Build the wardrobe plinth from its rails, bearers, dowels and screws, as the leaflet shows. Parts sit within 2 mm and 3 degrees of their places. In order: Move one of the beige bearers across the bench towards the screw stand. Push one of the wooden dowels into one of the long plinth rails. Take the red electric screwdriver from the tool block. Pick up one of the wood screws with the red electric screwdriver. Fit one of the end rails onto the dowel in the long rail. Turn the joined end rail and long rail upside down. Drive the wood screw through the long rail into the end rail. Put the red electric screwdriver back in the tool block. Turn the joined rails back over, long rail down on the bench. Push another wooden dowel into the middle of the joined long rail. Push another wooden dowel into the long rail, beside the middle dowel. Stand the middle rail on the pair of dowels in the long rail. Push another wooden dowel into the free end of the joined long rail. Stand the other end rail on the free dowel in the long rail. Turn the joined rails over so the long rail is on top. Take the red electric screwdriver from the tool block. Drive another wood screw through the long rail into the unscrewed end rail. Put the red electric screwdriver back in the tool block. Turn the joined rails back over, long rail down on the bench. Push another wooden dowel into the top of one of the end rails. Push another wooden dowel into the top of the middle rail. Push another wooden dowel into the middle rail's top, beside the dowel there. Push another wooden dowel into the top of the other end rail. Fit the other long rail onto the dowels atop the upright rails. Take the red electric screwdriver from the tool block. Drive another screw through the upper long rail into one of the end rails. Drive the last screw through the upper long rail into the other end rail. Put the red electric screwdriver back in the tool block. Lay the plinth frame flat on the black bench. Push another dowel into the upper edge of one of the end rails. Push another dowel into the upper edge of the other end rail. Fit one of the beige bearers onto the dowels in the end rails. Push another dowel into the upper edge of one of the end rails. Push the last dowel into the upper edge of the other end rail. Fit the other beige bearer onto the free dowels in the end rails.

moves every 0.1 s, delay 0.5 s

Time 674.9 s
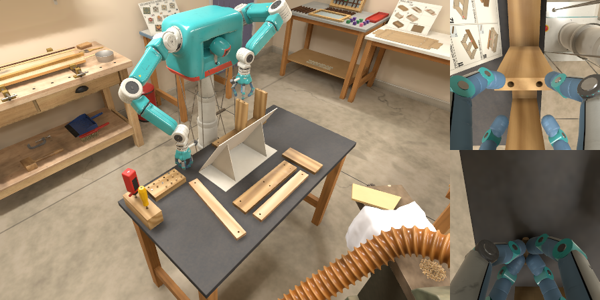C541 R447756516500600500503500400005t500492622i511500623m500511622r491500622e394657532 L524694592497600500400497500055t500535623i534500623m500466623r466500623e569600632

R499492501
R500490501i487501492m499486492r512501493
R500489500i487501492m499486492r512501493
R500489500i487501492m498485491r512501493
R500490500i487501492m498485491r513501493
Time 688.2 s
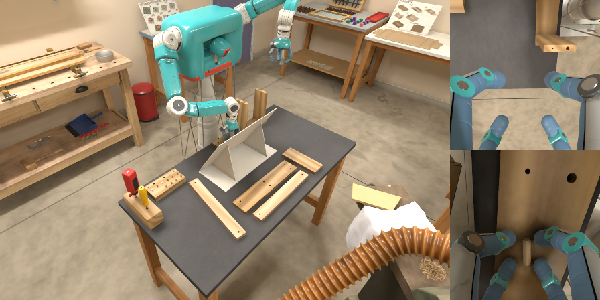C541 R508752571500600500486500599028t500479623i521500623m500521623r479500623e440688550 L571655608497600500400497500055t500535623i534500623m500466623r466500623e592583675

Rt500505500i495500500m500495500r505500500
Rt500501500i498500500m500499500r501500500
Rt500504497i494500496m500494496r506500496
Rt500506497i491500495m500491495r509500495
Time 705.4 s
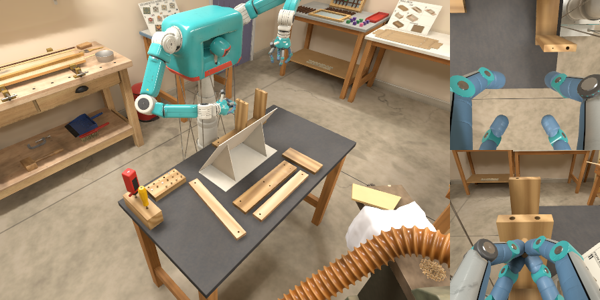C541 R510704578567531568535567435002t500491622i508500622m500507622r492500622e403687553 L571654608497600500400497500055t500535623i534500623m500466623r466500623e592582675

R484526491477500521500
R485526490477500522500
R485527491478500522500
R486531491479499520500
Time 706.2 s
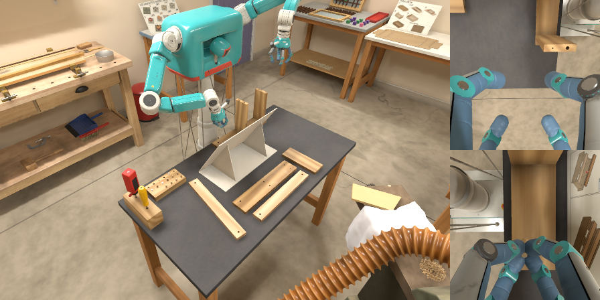C541 R494731567518597518502518402002t500491622i508500622m500507622r492500622e415676537 L571654608497600500400497500055t500535623i534500623m500466623r466500623e592582675

Ri482499489r518499489
Ri482499489r518499489
Ri482499489r518499489
R499498500i482499488r518499488
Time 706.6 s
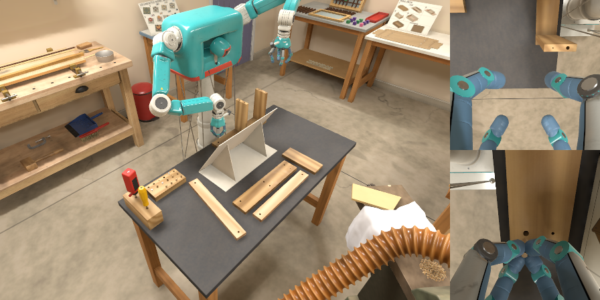C541 R490743564501600500500500400002t500491622i508500622m500507622r492500622e423679539 L571654608497600500400497500055t500535623i534500623m500466623r466500623e592582675

R499494499499500500500i482499488r518499488
R498491497i482498488r518498488
R497492495i482498488r518498488
R497494494i482498488r518498488
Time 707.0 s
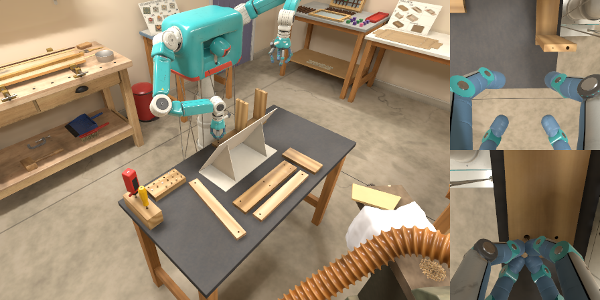C541 R490746564500600500500500400002t500491622i508500623m500507622r493500623e423680540 L571654608497600500400497500055t500535623i534500623m500466623r466500623e592582675

R498497496i482498488r518498488
R499498499i482498488r518498488
Ri482498488r518498488
Ri482498488r518498488
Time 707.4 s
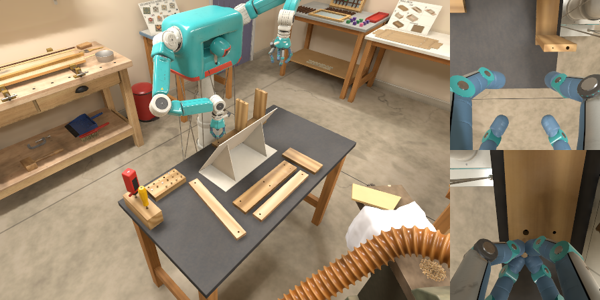C541 R489743563500600499500499400002t500491622i508500622m500507622r493500623e422679539 L571654608497600500400497500055t500535623i534500623m500466623r466500623e592582675

R499500501i482498488r518498488
R501503503502500499500i482498488r518498488
R503506505503500498500i482498488r518498488
R503507505503500497500i482498488r518498488
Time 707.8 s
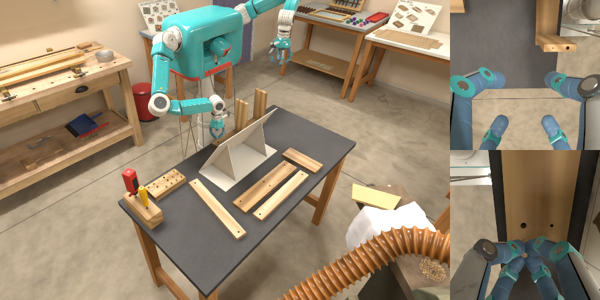C541 R489743562500600500500500400002t500491622i508500622m500507622r493500623e422678538 L571654608497600500400497500055t500535623i534500623m500466623r466500623e592582675

R502507505502500497500i482498488r518498488
R501504503i482498488r518498488
R500501501501500500500i482498488r518498488
R499501500i482498488r518498488e498503503
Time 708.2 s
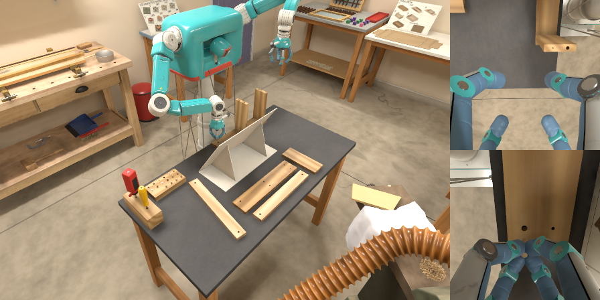C541 R490744562502600502500502400002t500491622i508500622m500507622r493500623e422679539 L571654608497600500400497500055t500535623i534500623m500466623r466500623e592582675

R499503499i482498488r518498488
R498505499i482498488r518498488
R498506500i482498488r518498488
R499507501i482498488r518498488
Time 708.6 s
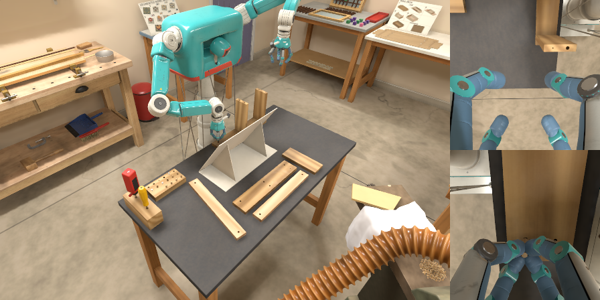C541 R490747564504600504500504400002t500491622i508500622m500507622r493500623e421680540 L571654608497600500400497500055t500535623i534500623m500466623r466500623e592582675

R499508501i482498489r517498489
Ri483497489m500484490r517497489
Ri483497489r518497489
Rt500512492i483497489r518497489
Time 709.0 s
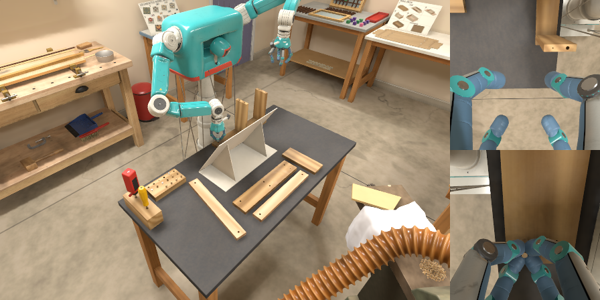C541 R490748563504600505501505400002t500491622i508500622m500507622r493500622e420681540 L571654608497600500400497500055t500535623i534500623m500466623r466500623e592582675

Ri483497489r518497489
Rt500516490i478497485m500479486r522497485
R499505501t500525481i466498470m500467471r534498469
R499506501t500530473i461499457m500461458r539499456
R499508501i461499457r539499456
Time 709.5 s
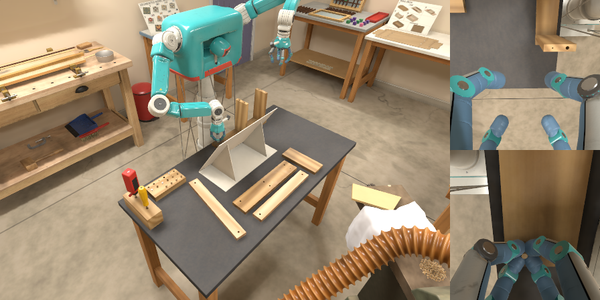C541 R490750563504600504500504400002t500491622i508500622m500507622r493500622e421681541 L571654609497600500400497500055t500535623i534500623m500466623r466500623e592582675

R499510501t500530472i461498457r539498457
R499512501i461498458r539498458
R498513501t500530474i461500457m500462456r539500457
hold
hold
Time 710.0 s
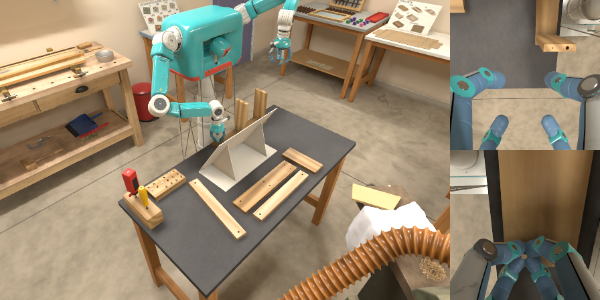C541 R490750563504600504500504400001t500492621i507500621m500506621r493500621e421681541 L571654609497600500400497500055t500535623i534500623m500466623r466500623e592582675

R498509501
R498506502
R499504502
R499502502
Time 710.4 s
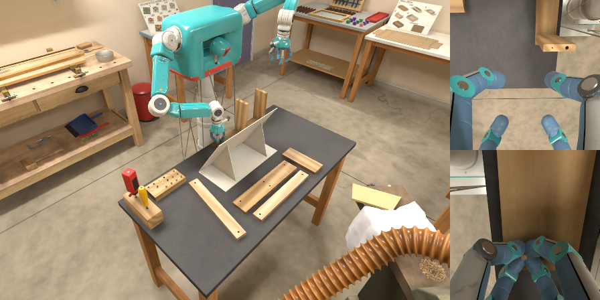C541 R490751563505600504501504400000t500492621i507500621m500505621r493500621e421681541 L571654609497600500400497500055t500535623i534500623m500466623r466500623e592582675

hold
R499502502
hold
R499502502500500500500
Rt500525481i467500470m500468470r533500470
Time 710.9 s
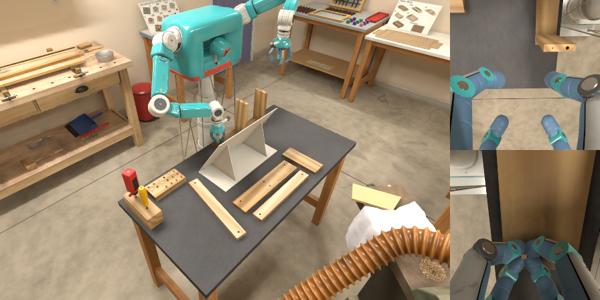C541 R490751563504600504500504400000t500491622i507500621m500505621r493500621e421681541 L571654609497600500400497500055t500535623i534500623m500466623r466500623e592583675

R499501502t500509495i487500492m500487492r514500492
Rt500499500i501500500m500501500r499500500
R499501502t500498500i501500500m500501500r498500500
R499498501t500497499i502500499m500502499r498500499
R499487500t500496499i503500499m500503499r497500499
R500473496t500487500i514500500m500515500r486500500
R503458486t500480502i522500501m500524502r478500502
R506447476t500475502i527500502m500529502r472500502
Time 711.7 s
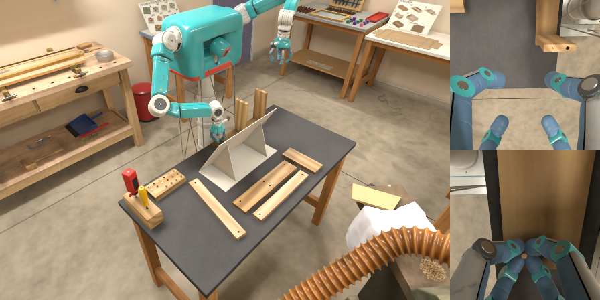C541 R490751563504600504500504400005t500489622i509500622m500508622r491500622e421681541 L571654608497600500400497500055t500535623i534500623m500466623r466500623e592582675

R507443469t500473501i528500501m500529501r471500501e502472479
R508441466t500473500i528500500m500528500r471500500e503471480
R507439469t500473500i528500500m500528500r471500500
R506436476t500478499i527500499m500526499r474500499 L499499501
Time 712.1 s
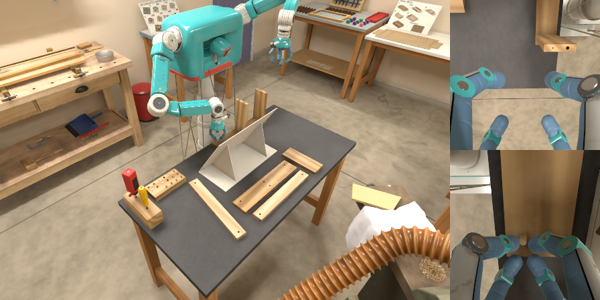C541 R490743562504600504500504400022t500480622i517500622m500516621r484500622e420679539 L571654608497600500400497500055t500535623i534500623m500466623r466500623e592582675

R503434488m500518499r483500499
R499437504t500493499
R494455527i502500500e510478491
R490475545e513488495
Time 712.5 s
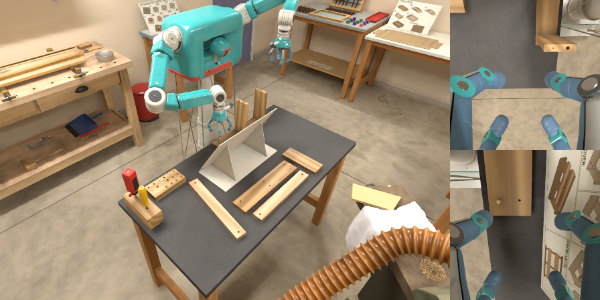C541 R493718548504600504501504400091t500446624i550500624m500551624r449500624e421667530 L571654608497600500400497500055t500535623i534500623m500466623r466500623e592582675

R489489545e514495498
R491497535e512494498
R495499519501501500500e506494498
hold
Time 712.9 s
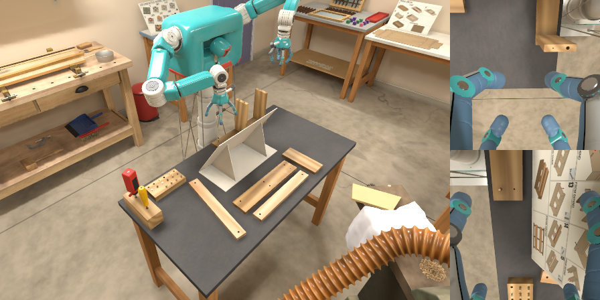C541 R493691549504600504501504400126t500427623i573500623m500573623r427500623e425651522 L571654608497600500400497500055t500535623i534500623m500466623r466500623e592582675

hold
hold
hold
hold
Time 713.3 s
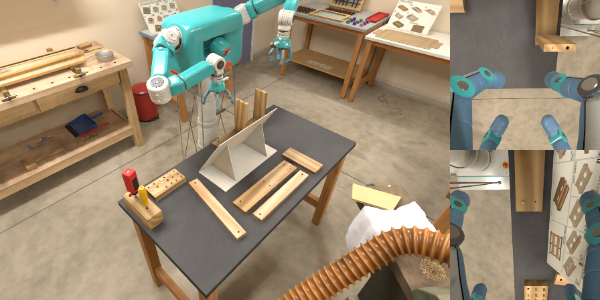C541 R490688563504600503501503400126t500427623i573500623m500573623r427500623e429649521 L571655609497600500400497500055t500535623i534500623m500466623r466500623e592582675

B500500505
B500500512
B499500523
R500499502 B499501533
R500499502500499500500 L499498502 B499502540
L500499501 B498503547
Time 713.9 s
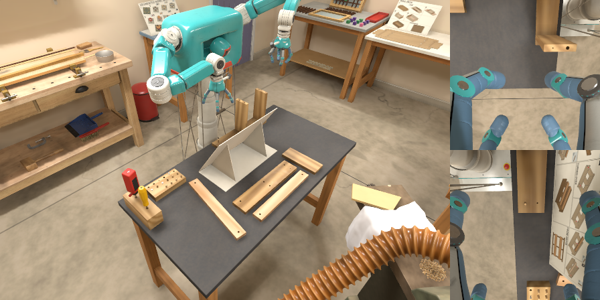C541 R490688563504600504500504400126t500427623i573500623m500573623r427500623e430648521 L571654608497600500400497500055t500535623i534500623m500466623r466500623e591582676

B498504555
L500499501 B498506563
B498507568
B497510572
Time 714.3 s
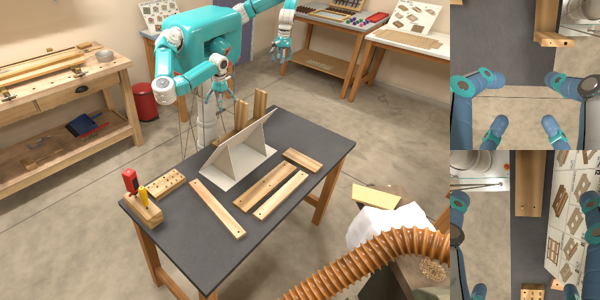C541 R496688565504600505507504400126t500427623i573500623m500573623r427500623e441649517 L573654616498600500400498493055t500535623i534500623m500466623r466500623e588582685

B498512577
R500498501 L499499501 B498514583
B499516584
B500519586
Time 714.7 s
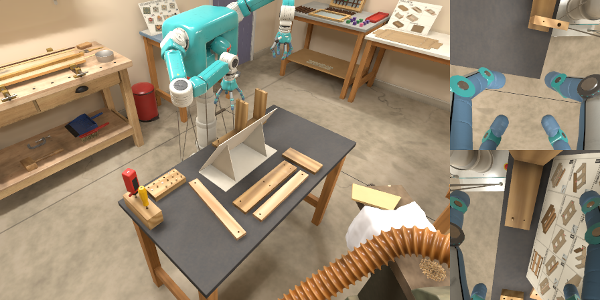C541 R508688569503600505524504403126t500427623i573500623m500573623r427500623e463649513 L576654632497600499403497476055t500535623i534500623m500466623r466500623e579583704

B501521585
B501524580
B501526575
B501529568
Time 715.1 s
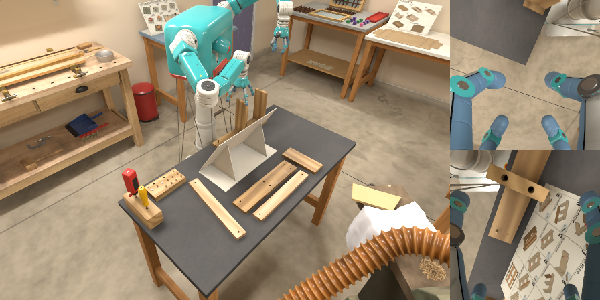C541 R523688578502600506545504411126t500427623i573500623m500573623r427500623e492649514 L576655654498600499410497456055t500535623i534500623m500466623r466500623e562583726

B500531562
B500534558
B500536555
B500538545
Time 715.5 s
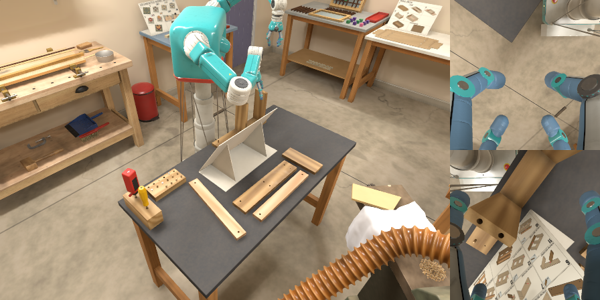C541 R539688592500600506566504425126t500427623i573500623m500573623r427500623e526649522 L571655679498600498425497434055t500535623i534500623m500466623r466500623e540583745

B500539537
B500541531
R499499499 B499542520
L501499500 B499543511
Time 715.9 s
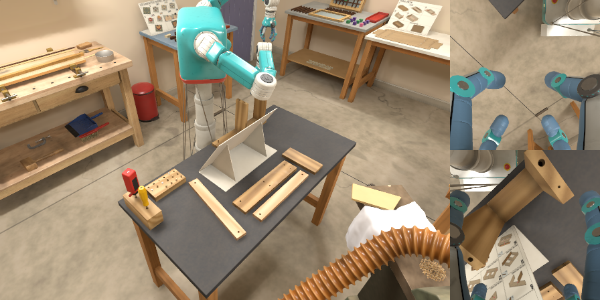C541 R550688605499600506580504440126t500427623i573500623m500573623r427500623e549649533 L563654697498600498439497421055t500535623i534500623m500466623r466500623e521583755

hold
hold
hold
R503495491500507500500 B500500501
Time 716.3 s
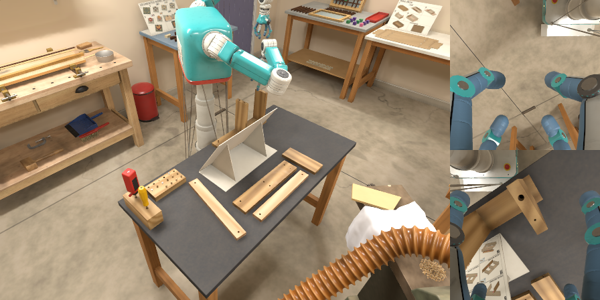C541 R555688614498600506586504449126t500427623i573500623m500573623r427500623e560649540 L558654707499600498448497414055t500535623i534500623m500466623r466500623e511583759

R507490482499515501500
R513486474499522501500 L498498500
R518483470499528501500 L497499502500499500500
R517484466499531501500
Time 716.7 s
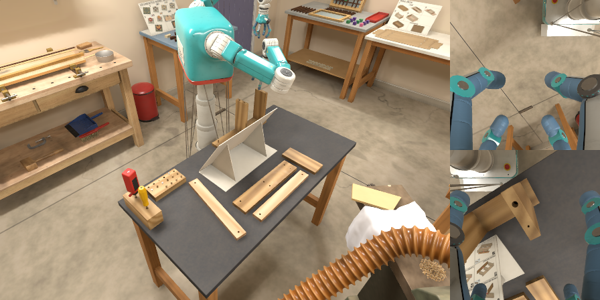C541 R556688616498600506587504451126t500427623i573500623m500573623r427500623e563649542 L558655708499600498450497413055t500535623i534500623m500466623r466500623e510583759

R517487463499532502500 L498498499
R518492462499533502500 L500499498500501500500
R519497462498533501500 L501499499
R518503462498532501500
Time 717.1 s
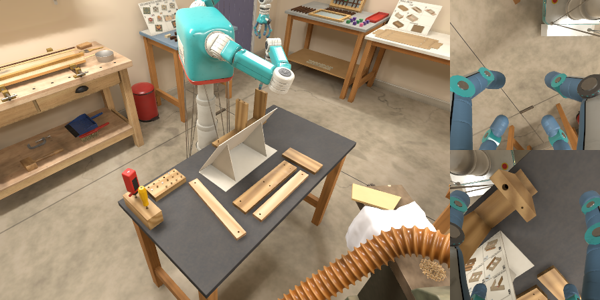C541 R560685609498600505575505434126t500427623i573500623m500573623r427500623e560645535 L559655708498600498450497414055t500535623i534500623m500466623r466500623e511583759

R517507462499532501500 L499498499
R517511461499533501500 L499498498
R518515462498532500500
R519519463498532500500
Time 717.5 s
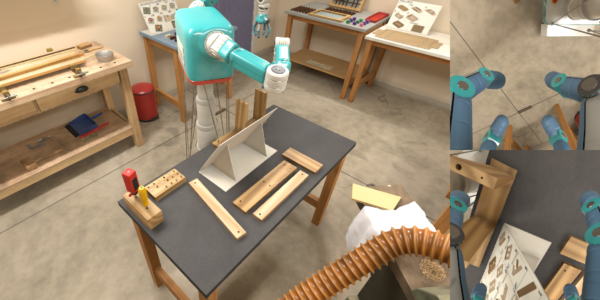C541 R568680593499600505536505407126t500427623i573500623m500573623r427500623e551636522 L557654709499600498451497413055t500535623i534500623m500466623r466500623e509583760

R519522463498532501500
R518526462499532501500 L499499500
R517531462499532500500
R517536463498532500500
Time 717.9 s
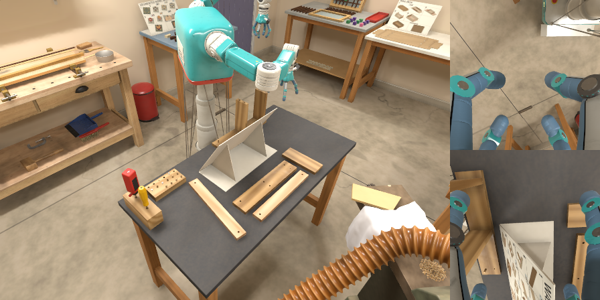C541 R577684575499600504482503402126t500427623i573500623m500573623r427500623e538628511 L557654708499600498451497413055t500535623i534500623m500466623r466500623e509583759

R517540464498532500500
R518545464499531500500
R517549465499530499500
R515549467499529499500
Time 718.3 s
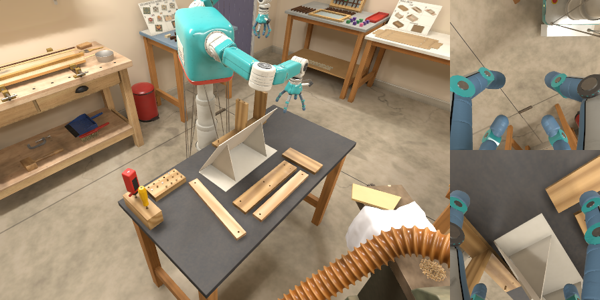C541 R584693561499600502443501418126t500427623i573500623m500573623r427500623e534628509 L557654709499600498451497413055t500535623i534500623m500466623r466500623e509583759

R514546469498527500500
R511537476498521500500
R508525484499515499500
R504512491500508499500
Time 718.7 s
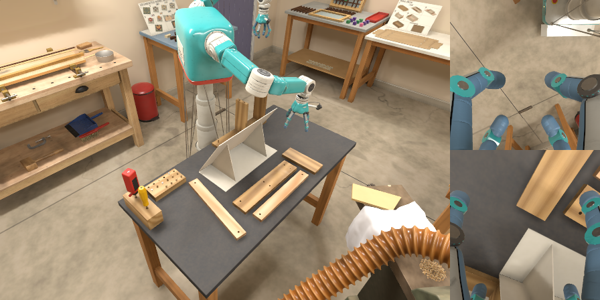C541 R593714543499600501408500460126t500427623i573500623m500573623r427500623e533639509 L557655709499600498451497413055t500535623i534500623m500466623r466500623e509583760

hold
hold
hold
R500510501
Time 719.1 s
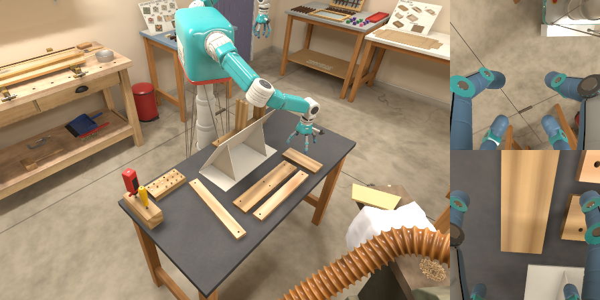C541 R599732531499600500400499495126t500427623i573500623m500573623r427500623e535650514 L558655709499600498451497413055t500535623i534500623m500466623r466500623e509583760

R501523502500499500500
R502533503
R502536502499499500500
R500532501
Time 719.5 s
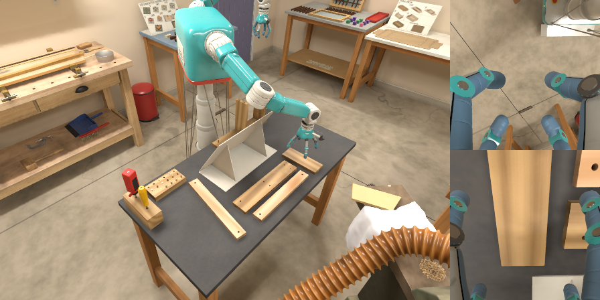C541 R599734530500600500400500500126t500427623i573500623m500573623r427500623e536651514 L557654709499600498451497413055t500535623i534500623m500466623r466500623e509583760

R499524501
R499513500
hold
hold
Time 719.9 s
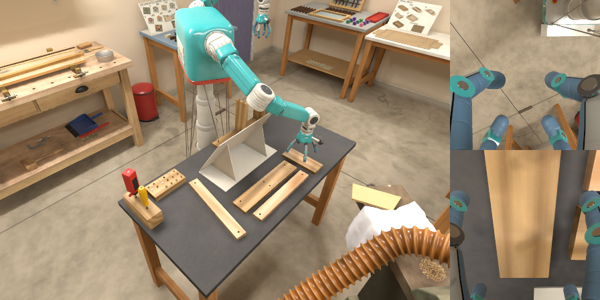C541 R600745530499600500400499499126t500427623i573500623m500573623r427500623e538659520 L557655709499600498451497413055t500535623i534500623m500466623r466500623e509583759

hold
Rt500506500i495500500m500495500r505500500
R500499500
R500500500t500505500i496500500m500495500r505500500
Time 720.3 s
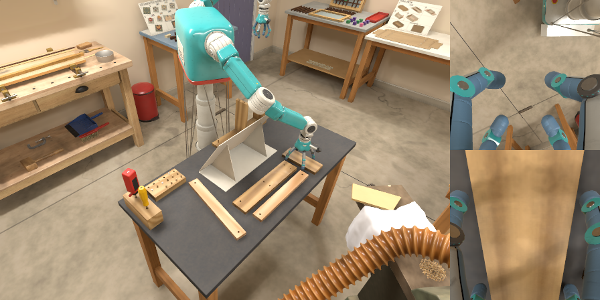C541 R600755531499600500400499499126t500427623i573500623m500573623r427500623e539664523 L557655709499600498451497413055t500535623i534500623m500466623r466500623e509583759

Rt500504500i496500500m500495500r504500500
R499500500i496500500m500495500r504500500
R499500500t500502500i496500500m500495500r504500500
R499500500t500503500i501500500m500501500r501500500
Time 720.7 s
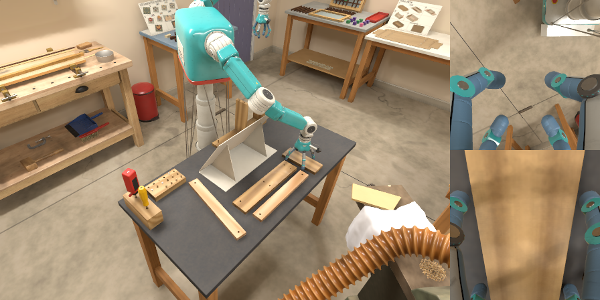C541 R600755531500600500400500499126t500429623i571500624m500572623r429500623e539664523 L557655709499600498451497413055t500535623i534500623m500466623r466500623e509583759

R499500500t500507502i488500502m500488502r512500502
R499501500t500524502i462500500m500461500r538500500
Rt500539498i440500490m500440489r559500489
Rt500543495i437500485m500437484r563500484
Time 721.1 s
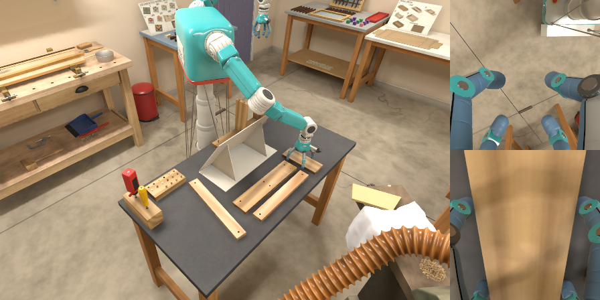C541 R600755531500600500400500499116t500435623i565500623m500565623r436500623e539664524 L557655709499600498451497413055t500535623i534500623m500466623r466500623e509583759

R500501500
hold
hold
R499487500
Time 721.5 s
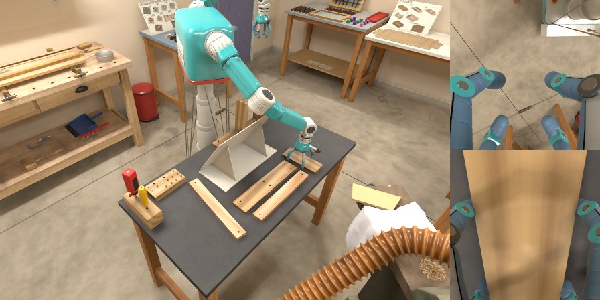C541 R600755531500600500400500499110t500438624i562500624m500562624r438500624e539664524 L557655709499600498451497413055t500535623i534500623m500466623r466500623e509583759

R500471500501499500500
R501453499501495499500
R500440500500489500500
R500433500500484500500
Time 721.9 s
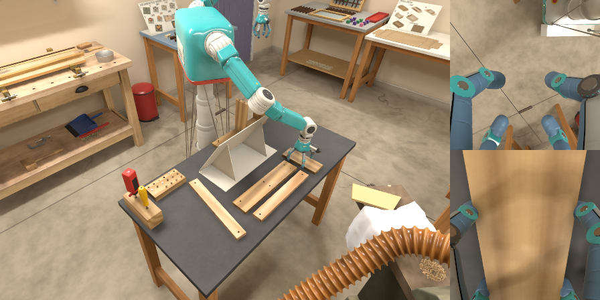C541 R600755531500600500400500499108t500439624i561500624m500561624r439500624e539664524 L557655709499600498451497413055t500535623i534500623m500466623r466500623e509583759

R500432500500481500500
R500431500500479500500
R501430500501479500500
R500431500501479500500
